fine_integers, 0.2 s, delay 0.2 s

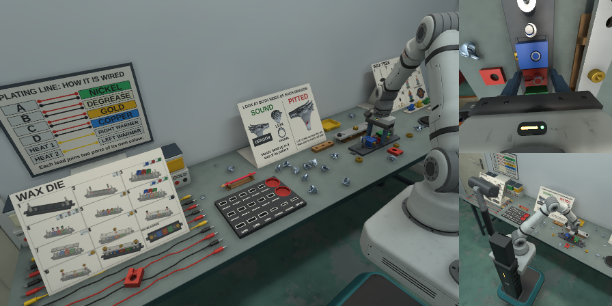R 443 -372 34, 0 0 -100, 99 -11 0, 62. Base. Camera -67 761 670, 72 -44 -53, -57 -82 -9
44272,-37229,3437,23371,20948,16,6214,0,0,0

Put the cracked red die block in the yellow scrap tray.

44275,-37273,3291,23361,20933,17,4114,14,-1,1
